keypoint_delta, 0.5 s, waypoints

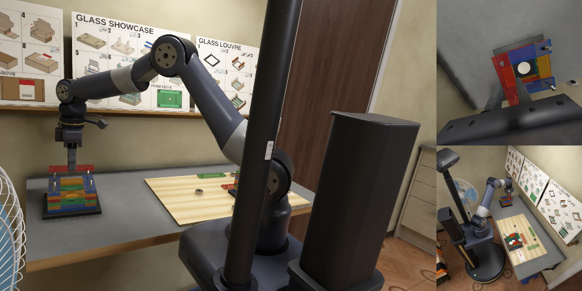R -405 348 858, -1 100 0, 46 1 -89, 29. Base. Camera 463, 3 26 97, 99 -14 0

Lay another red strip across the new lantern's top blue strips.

R500525500494500514507500487 B500500499
